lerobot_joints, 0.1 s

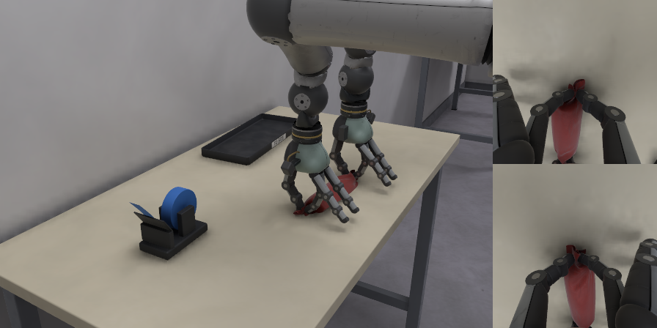R joints 96 17 -118 86 -65 7 -28, 556 -96 19, 1 -1 -100, -99 -13 -1, 2, tips 0 -9 145, 23 99 133, 0 10 147, -23 102 129. L joints 96 21 -116 92 -66 4 -11, 534 107 19, 0 0 -100, 99 14 0, 1, tips 0 11 145, 23 -100 131, 0 -8 148, -23 -101 131. Torso joints 710. Base. Camera -31 864 510, 64 -66 -39, -72 -69 -2
{"right_j1.pos": 96.2, "right_j2.pos": 16.9, "right_j3.pos": -117.9, "right_j4.pos": 86.3, "right_j5.pos": -64.6, "right_j6.pos": 6.8, "right_j7.pos": -27.6, "right_grip.pos": 1, "right_thumb_x.pos": 0.0, "right_thumb_y.pos": -8.9, "right_thumb_z.pos": 145.0, "right_index_x.pos": 23.0, "right_index_y.pos": 98.8, "right_index_z.pos": 132.5, "right_middle_x.pos": 0.0, "right_middle_y.pos": 10.4, "right_middle_z.pos": 147.1, "right_ring_x.pos": -23.0, "right_ring_y.pos": 102.2, "right_ring_z.pos": 129.4, "left_j1.pos": 95.7, "left_j2.pos": 21.1, "left_j3.pos": -116.2, "left_j4.pos": 92.4, "left_j5.pos": -65.5, "left_j6.pos": 4.1, "left_j7.pos": -10.9, "left_grip.pos": 1, "left_thumb_x.pos": 0.0, "left_thumb_y.pos": 10.7, "left_thumb_z.pos": 145.2, "left_index_x.pos": 23.0, "left_index_y.pos": -100.3, "left_index_z.pos": 131.3, "left_middle_x.pos": 0.0, "left_middle_y.pos": -8.4, "left_middle_z.pos": 147.6, "left_ring_x.pos": -23.0, "left_ring_y.pos": -101.2, "left_ring_z.pos": 130.5, "t1.pos": 709.9, "forward.pos": 0.0, "left.pos": 0.0, "turn_left.pos": 0.0}

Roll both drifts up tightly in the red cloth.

{"right_j1.pos": 96.5, "right_j2.pos": 15.6, "right_j3.pos": -118.0, "right_j4.pos": 83.6, "right_j5.pos": -66.0, "right_j6.pos": 9.7, "right_j7.pos": -29.0, "right_grip.pos": 0, "right_thumb_x.pos": 0.0, "right_thumb_y.pos": -4.3, "right_thumb_z.pos": 144.8, "right_index_x.pos": 23.0, "right_index_y.pos": 102.5, "right_index_z.pos": 128.9, "right_middle_x.pos": 0.0, "right_middle_y.pos": 9.4, "right_middle_z.pos": 147.1, "right_ring_x.pos": -23.0, "right_ring_y.pos": 102.4, "right_ring_z.pos": 129.5, "left_j1.pos": 95.9, "left_j2.pos": 20.7, "left_j3.pos": -115.9, "left_j4.pos": 90.6, "left_j5.pos": -66.4, "left_j6.pos": 6.7, "left_j7.pos": -12.1, "left_grip.pos": 0, "left_thumb_x.pos": 0.0, "left_thumb_y.pos": 4.7, "left_thumb_z.pos": 145.2, "left_index_x.pos": 23.0, "left_index_y.pos": -103.1, "left_index_z.pos": 128.6, "left_middle_x.pos": 0.0, "left_middle_y.pos": -6.1, "left_middle_z.pos": 146.4, "left_ring_x.pos": -23.0, "left_ring_y.pos": -103.4, "left_ring_z.pos": 128.9, "t1.pos": 709.6, "forward.pos": 0.1, "left.pos": 0.0, "turn_left.pos": 0.0}
